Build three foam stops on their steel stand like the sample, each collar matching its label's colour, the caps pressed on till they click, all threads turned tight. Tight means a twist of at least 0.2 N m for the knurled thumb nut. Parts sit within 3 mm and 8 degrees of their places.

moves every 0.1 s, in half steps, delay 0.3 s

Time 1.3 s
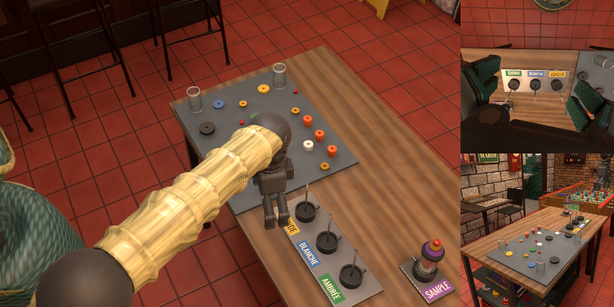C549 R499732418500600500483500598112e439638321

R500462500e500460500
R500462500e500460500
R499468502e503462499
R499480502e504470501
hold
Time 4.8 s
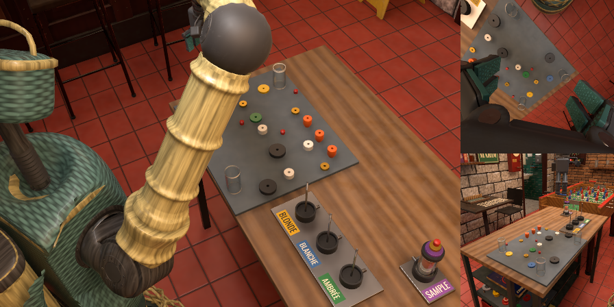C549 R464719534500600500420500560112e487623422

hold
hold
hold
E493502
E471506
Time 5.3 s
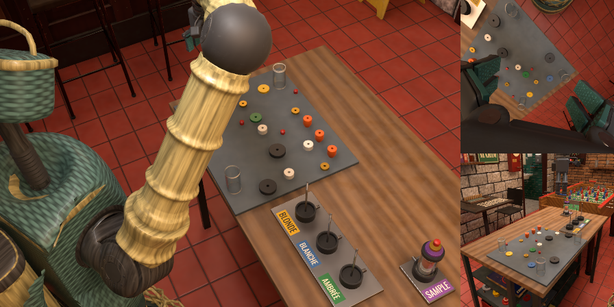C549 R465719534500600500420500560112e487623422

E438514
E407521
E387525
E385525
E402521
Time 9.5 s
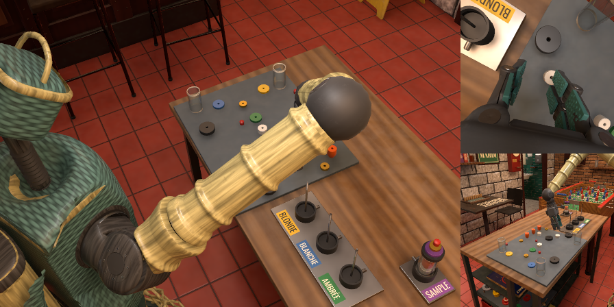C549 R517794497475595480437500577047e530661418

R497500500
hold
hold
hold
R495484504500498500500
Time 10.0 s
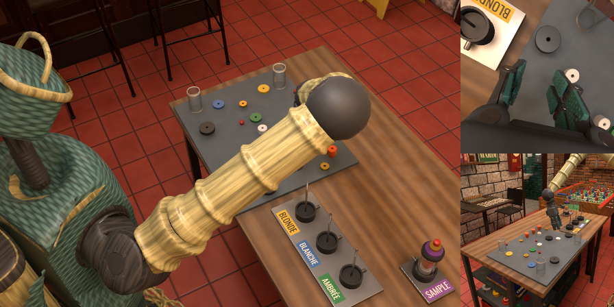C549 R517794497475595480437500577047e530661418

R484472511
R463476522500498500500
R443492532500496500500e484494535
R440506537500496500500e484500545
R444514535500496500500e484504548
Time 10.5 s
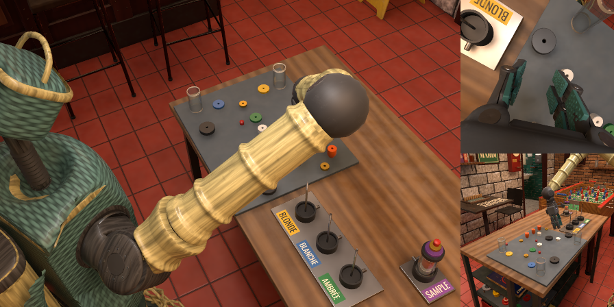C549 R511790501475595479435500576047e528659420

R456514525
R471512516500496500500
R486510509
R492508507
hold
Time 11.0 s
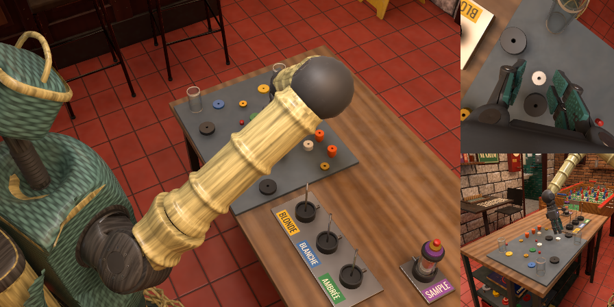C549 R499793508477595478432501574047e524659431

hold
R498498499
hold
R500502500
R503514502
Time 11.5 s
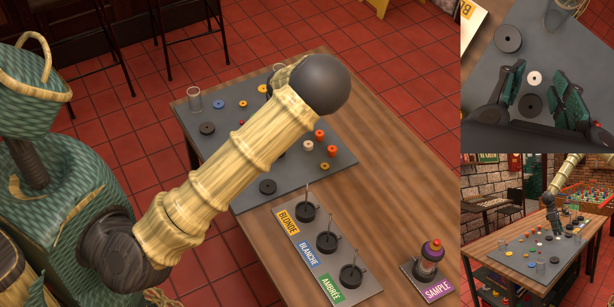C549 R499794509476595478432500574047e524660432

R508528503
R506538502
R502538501
R499530502502500501500
R499520502
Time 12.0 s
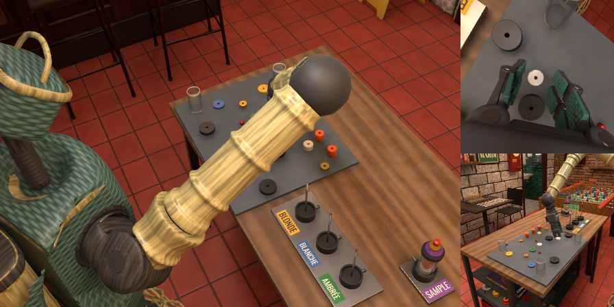C549 R500800509476595478432500574047e524662435

R498514499500500500500e508512503
R498508499
hold
hold
R499500502500500500473
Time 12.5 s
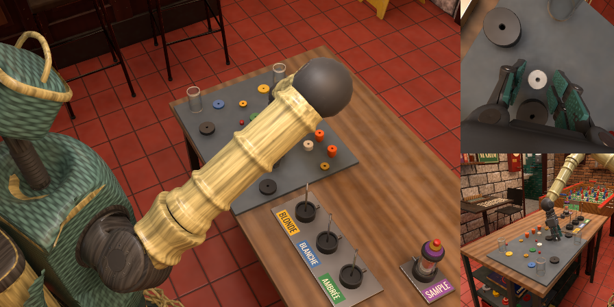C549 R500805509476594478432500574047e526666437

hold
hold
R500500500
hold
hold
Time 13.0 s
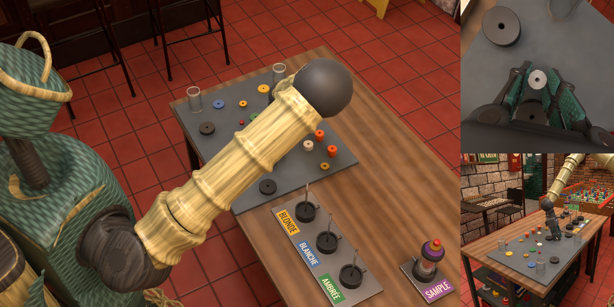C549 R500805509476594478432500574028e526666437

R500478500
R500456497
R506432485
R514420468500502500500e499458434
R527418448500506500500e506458412
R536426432499506502500e506462402
R538430426499506502500e505466396
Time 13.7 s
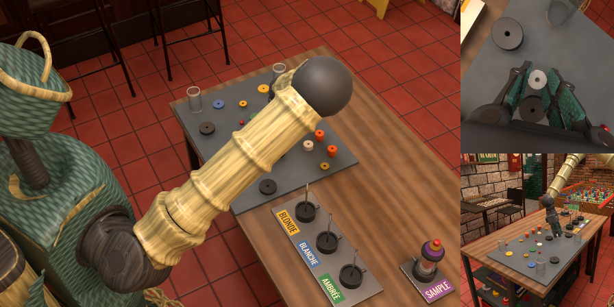C549 R502792506476595479433500574028e525658428

R538432426497506500500e501470396
R538430426496506499500e497472398
R538432426497506500500e495478396
R540434423498508499500e492482394
R541440418498508499500e490488393
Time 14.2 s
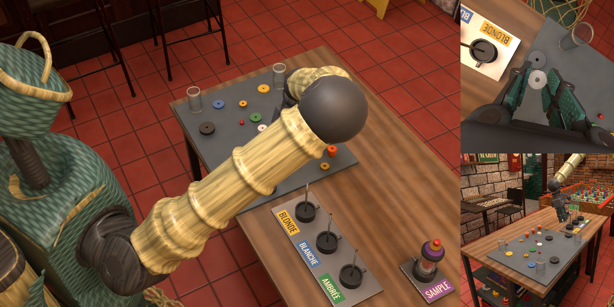C549 R512772486474595481438499578028e526649399

R543460412497506500500e494498398
R548480409497506500500e497510400
R552494404497506500500e497518400
R552498401497506500500e494522401
R550498403497506498500e491522406
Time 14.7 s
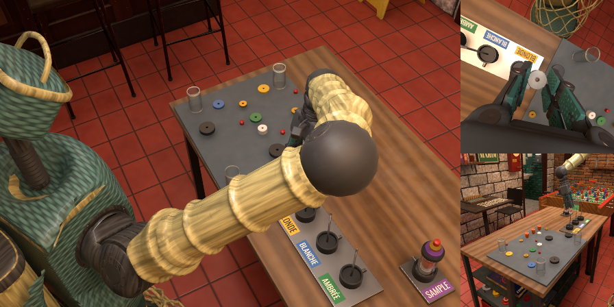C549 R522760466473595483443499582028e524648368

R546498409497506498500e493530410
R528500439497504500500e520566417
R513500470e545608426
R513502482e551626436
R512502484498502499500e537606450
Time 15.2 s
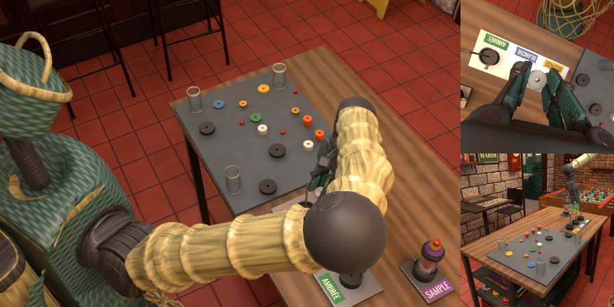C549 R535759440471595484448498585028e525659341

R508500483e522574467
R504498485498502499500e513556472
R504498488e512558477
R507500488e514564478
R509500484e514566478
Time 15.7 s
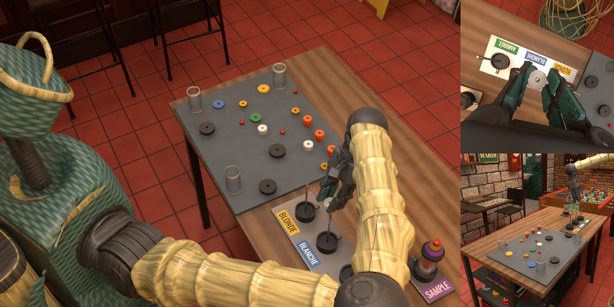C549 R538759435472595484449499586028e533684328

R509500482500502500500e508558479
R506500485e506554482
R505498484e505552484
R512498474498502499500e507584478
R521498458e506622472
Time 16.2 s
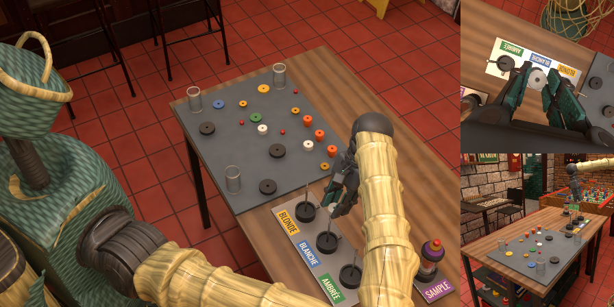C549 R540759431472595484450499587028e536702321

R527502448499504502500e499626472
R524502451
R513500472497502500500
R502498491
R496496499
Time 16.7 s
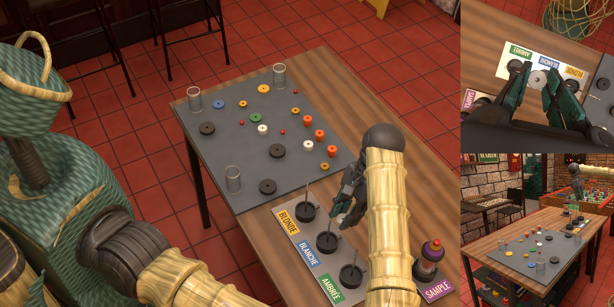C549 R546759421471595486452499588028e536731314

R494496501
R496498499
R498498496
R501500496
R505502494500502500500e494518488
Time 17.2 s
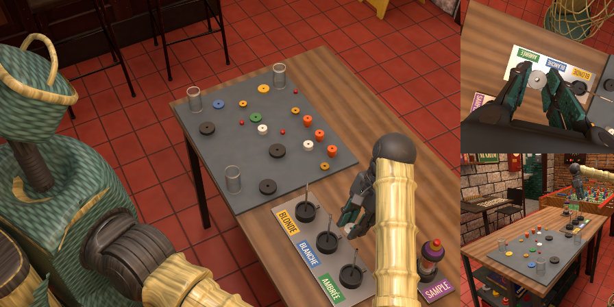C549 R548759417471594485453500588028e536732314

R506504492
R508506489
R508506489
R507502490
R503500492
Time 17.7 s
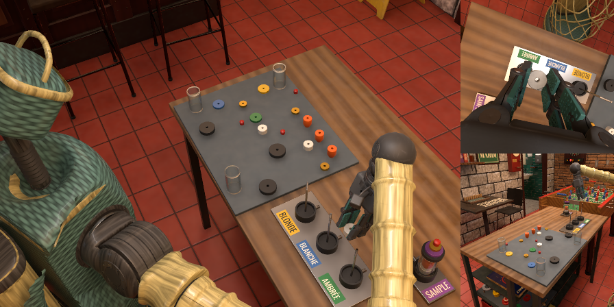C549 R547759416471594485454500589028e535736312

R499498494
R497498498498502499500
R497498498
R500498497
R501500496
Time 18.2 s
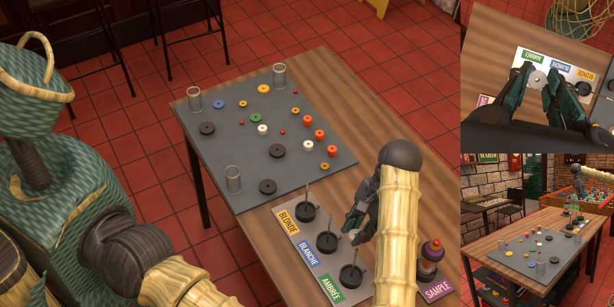C549 R550760413470594485454500589028e534736311

R503502492
R505512486500502500500
R509520482
R508518486
R505514494
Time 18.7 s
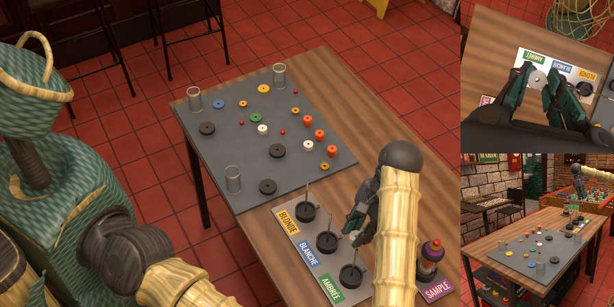C549 R550760411471594485455500589028e532737309

Re496488492
Re495482494
R495496504
R495496504501500498500
Re498498496
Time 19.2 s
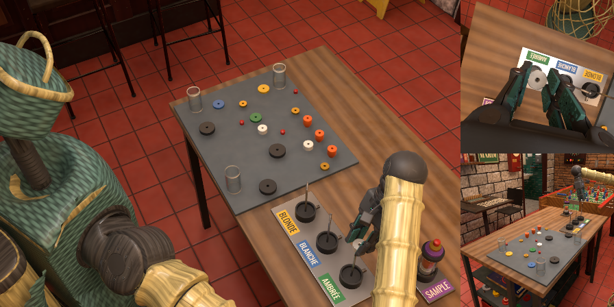C549 R552764409470594485455500589028e531738308

R495498506 B501500498
R495500506 B501500495
R497500508500498500500 B502500492
R495500506 B503500489
R496502512500496500500 B504500487
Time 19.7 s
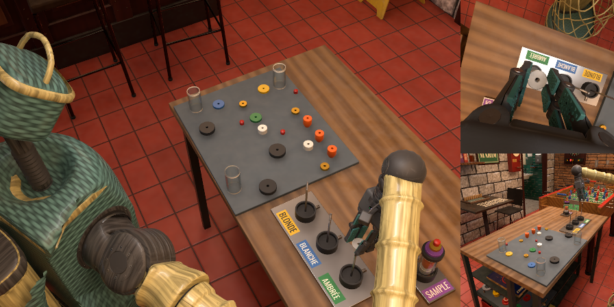C549 R551763409471595486456500590028e531737307

R496502517 B505500484
R494500523500494500500 B505500482
R490498529500494500500 B506500480
R486498536500494500500 B507500479
R489500540500492500500 B506500478
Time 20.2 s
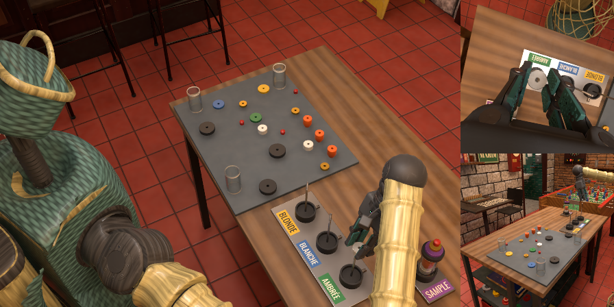C549 R552764405470595486457500590028e529734303

R490498543500492500500 B506500477
R489498542502492501500 B507500477
R490498542502492501500 B507500479
R491500545500492500500 B506500480
R492500545501492498500 B505500480
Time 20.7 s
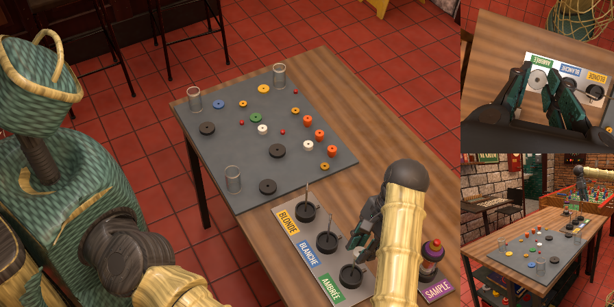C549 R551763403470594486458500591028e528728300

R492498543501492498500 B505500482
R492498540500492500500 B505500485
R493500539500492500500 B504500487
R496500533500494500500e518490524 B503500490
R497498527502496501500 B502500493
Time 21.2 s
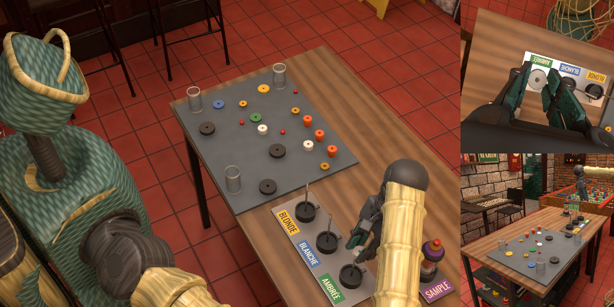C549 R551763405470594486457500590028e529720300

R497498523502496501500 B501500496
R498498519
R499498517500498500500
R499498513
R499500506
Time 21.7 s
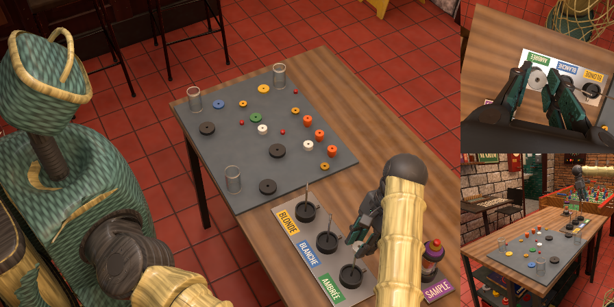C549 R551763408470594486456499590028e531717303

hold
hold
hold
R498506499
R497514497
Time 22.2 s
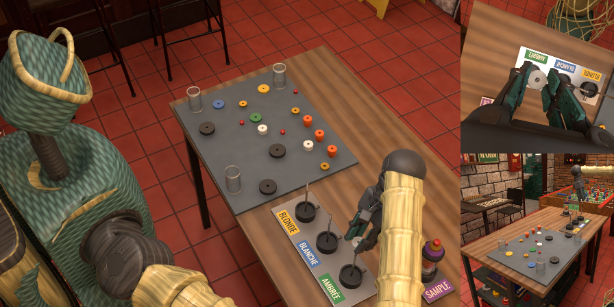C549 R552764410470594486455499589028e532716304

R497518497
R498520499
R499534502
R499550502
R500566500
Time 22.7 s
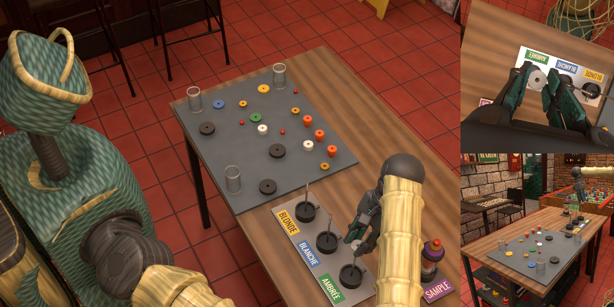C549 R551768410470594486455499589028e532718304

R498576499
R497580501
R497578501501500498500
R499566502
R500550500
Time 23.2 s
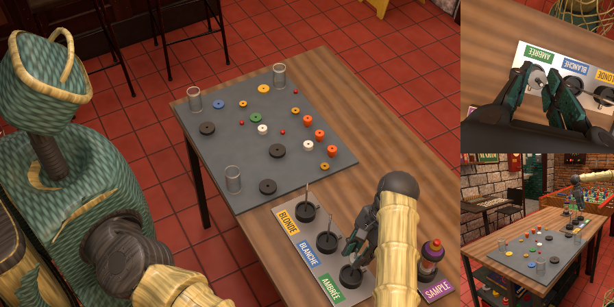C549 R551786410470594485455499589028e533720304

R499534502e502512501
R497522501
hold
hold
R500500500498500499518
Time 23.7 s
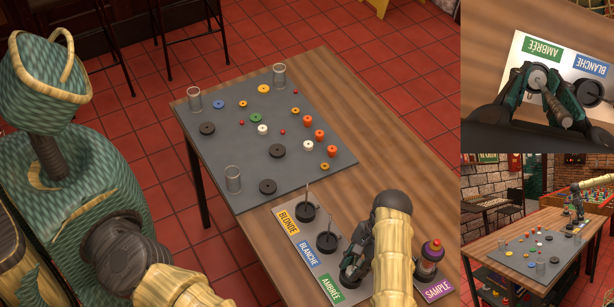C549 R551799410471594486455500589028e534723305

hold
hold
hold
hold
hold
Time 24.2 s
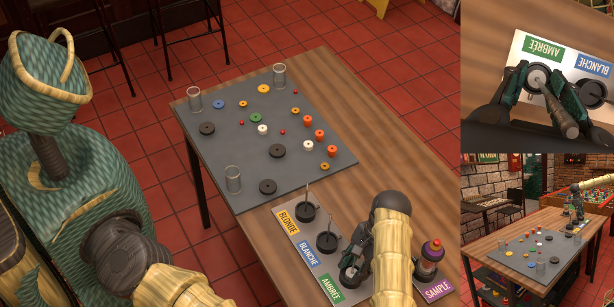C549 R551799409471595485455500589046e534723305

R497478501
R497452501
R499424502
R499402502
R498390499
R499388502
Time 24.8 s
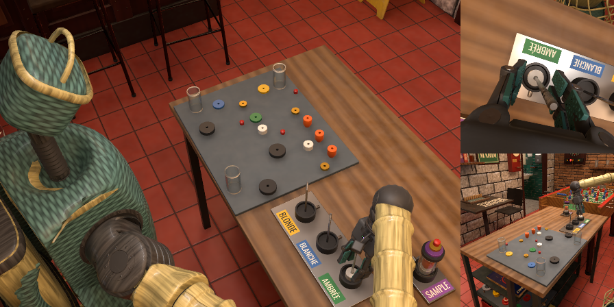C549 R551787410471595485455500589046e533721304

R499402508e503480508
R495422522e513482521
R491450551499498502500e525468543
R488478580e536456568
R485492600500496500500e542454585
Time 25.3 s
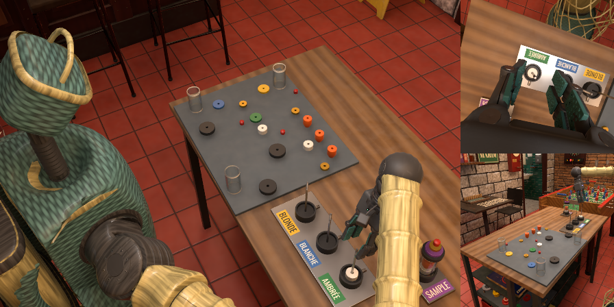C549 R551763411472595486455500589046e533716305

R483498610500496500500e543454597
R483500610500496500500e541460602
R484506613500496500500e538464605
R483518610502496501500e533476601
R483530610503496499500e529484604
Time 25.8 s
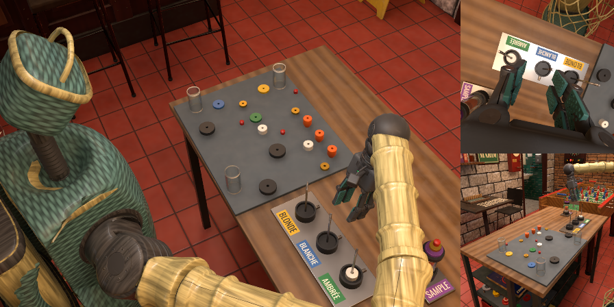C549 R547760437471594484452501588046e544704328

R485538607503496499500e525488604
R485540607e522496605
R484542604503496499500e519502604
R484542604e514506608
R484540602500496500500e510508609
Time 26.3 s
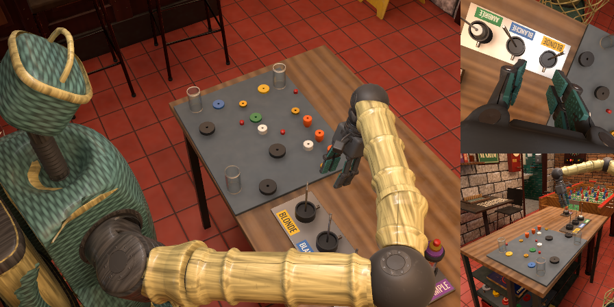C549 R544767467472594483449500586046e552699358

R484542604e506512607
R486542605503496499500e502516603
R486542603e497518603
R486542605503496499500e493522603
R484542604e488524604
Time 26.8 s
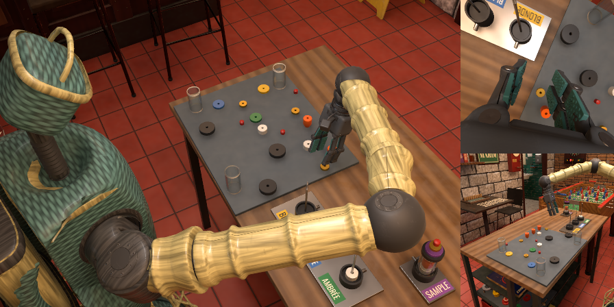C549 R540779495472594481445501584046e554701388

R486540594501496498500e485524596
R488534580503496499500e485522581
R493530558503496499500e488522558
R498524536
R498518519
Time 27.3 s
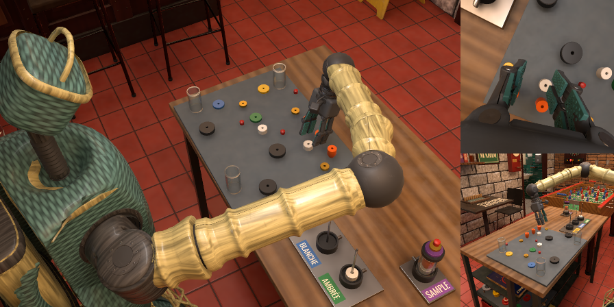C549 R535790523473594480442500582046e551708415

R498510510
R498504504
hold
R500500500
hold
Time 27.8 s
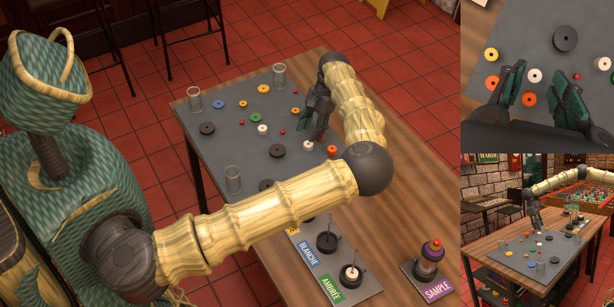C549 R535793527474594481442500581046e549710421

R500502500
R501514498
R500530496
R500540496
R500540500500498500500e502524505
R500532500e503524503
R498524499
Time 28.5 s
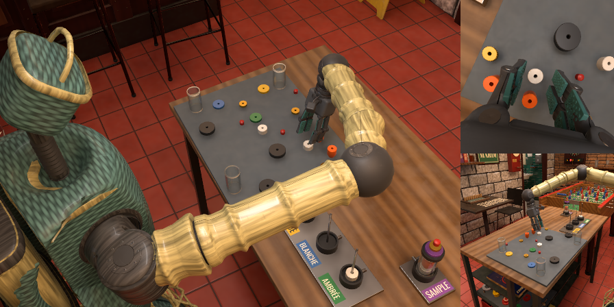C549 R535798526474595481442500581046e550712421

R500514500
R498508499
R499504502
hold
hold
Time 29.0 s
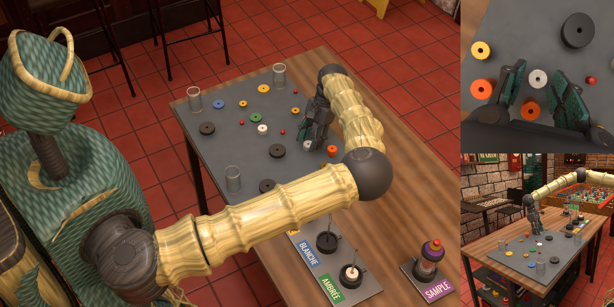C549 R535805526474595481441500581046e550716422

R500498500500500500474
hold
hold
hold
R498500499
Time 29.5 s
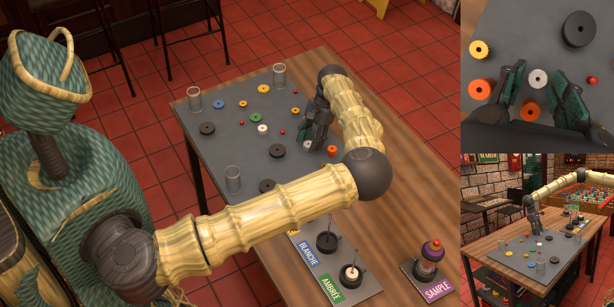C549 R535805526474595481441500581030e550716422

hold
hold
hold
R500478500
R500454500
R499430493e501470483
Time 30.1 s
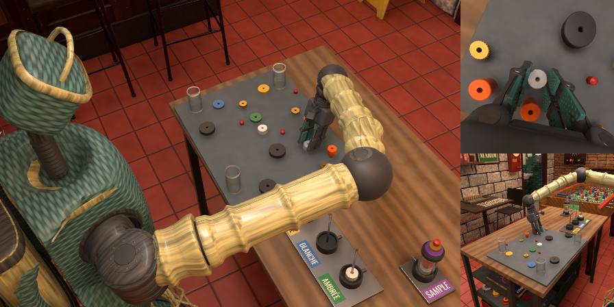C549 R535805526474595481441500581029e550716422

R500418480500502500500e503462467
R503426451500504500500e509460443
R504436425499504502500e514462417
R503446408499504502500e515470404
R506450400497506501500e513472394
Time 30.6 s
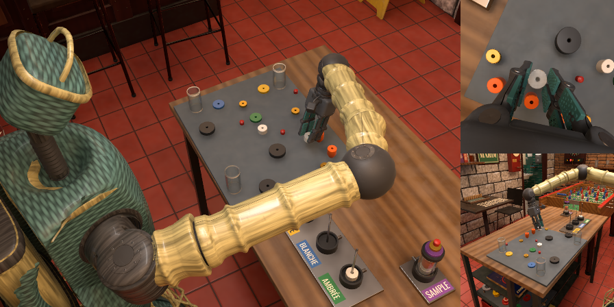C549 R536788521474595482442500582029e551707414

R506452400497506501500e508476399
R503450401497506501500e504476395
R503452401497504501500e499480395
R504452399497504501500e496486394
R504452399499506502500e491488394
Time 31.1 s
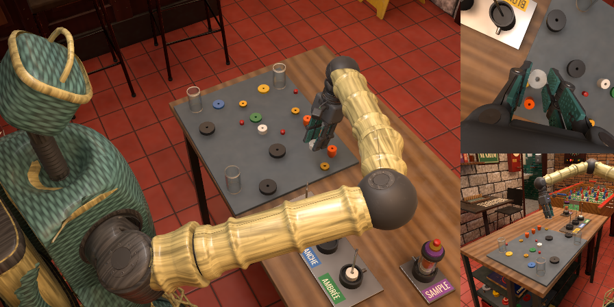C549 R537774495473595483446500584029e553699386

R504454399497506501500e488492397
R505460398497506501500e485500393
R505472393497504501500e481508392
R505486391497504501500e478518388
R505496391497506501500e475526391
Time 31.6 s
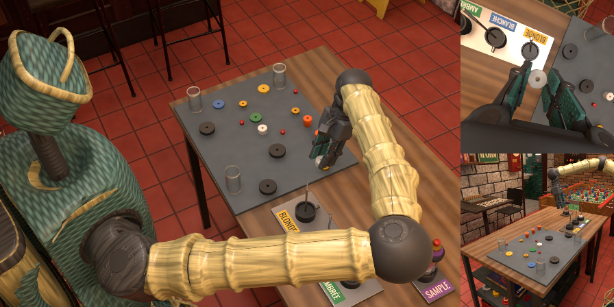C549 R538761467472595485451500587029e551697356

R505502402497506501500e474528404
R502508418497504501500e477530423
R501516446
R502522470498502499500
R501520487
